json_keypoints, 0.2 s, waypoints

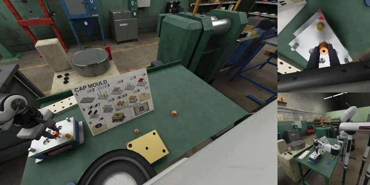R 573 246 139, 0 0 -100, -91 42 0, 23. Base. Head -26 47. Camera 242 -35 605, 62 -30 -73, -43 -90 0
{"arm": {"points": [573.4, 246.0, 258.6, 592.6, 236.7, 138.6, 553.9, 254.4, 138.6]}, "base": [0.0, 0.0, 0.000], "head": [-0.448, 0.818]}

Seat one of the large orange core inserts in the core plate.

{"arm": {"points": [571.1, 246.1, 247.2, 581.2, 241.7, 127.3, 562.9, 249.9, 127.1]}, "base": [-0.4, -0.1, 0.000]}
